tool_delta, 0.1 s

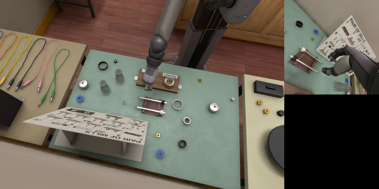R 51 710 367, 0 100 0, -37 0 -93, 32, tips 13 15 105, 20 60 106, 5 59 106, -8 34 55. Base. Camera 897, 1 91 41, 100 -2 0

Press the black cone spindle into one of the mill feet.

R479538497500500494493t500504499i500495499m500496499r500500499
